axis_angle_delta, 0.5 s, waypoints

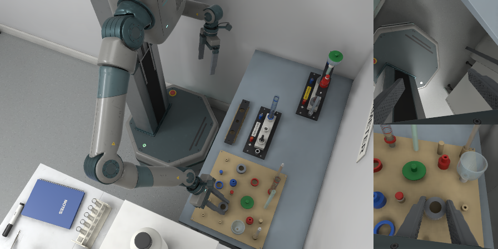R 533 -484 788, 64 1 -77, 1 -100 0, 40. L 200 116 837, 3 -39 -92, 71 -64 29, 128. Base. Camera 635 -850 2309, -24 38 -89, 91 41 -6

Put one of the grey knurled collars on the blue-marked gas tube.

right position: 1.2 10.9 10.8; rotation: -0.02 -0.04 1.00 6.7; gripper: 3.0
left position: 0.0 0.0 0.0; rotation: -0.99 0.12 0.00 0.1
base: 0.0 0.0 0.0
